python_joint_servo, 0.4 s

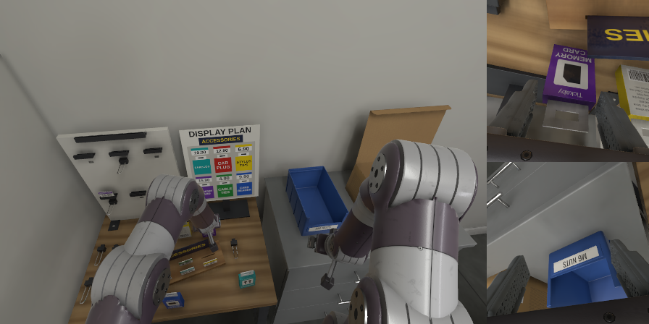R joints 24 1 45 129 -1 -23 0, 338 -313 975, 43 -19 -88, 40 92 0, 94. L joints -20 68 6 89 47 -15 -26, 570 53 821, 49 3 -87, -5 100 0, 68. Torso joints 772. Base. Camera 25 -13 1654, 73 -10 -68, -14 -99 0
right.servo_j([0.425, 0.021, 0.777, 2.259, -0.012, -0.403, 0.002])
right.gripper.move(0.094)
left.servo_j([-0.341, 1.184, 0.112, 1.546, 0.813, -0.265, -0.455])
left.gripper.move(0.068)
torso.move(0.772)
base.move(0.000, 0.000, 0.000)

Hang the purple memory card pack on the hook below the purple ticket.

left.servo_j([-0.337, 1.212, 0.098, 1.522, 0.836, -0.256, -0.481])
left.gripper.move(0.062)
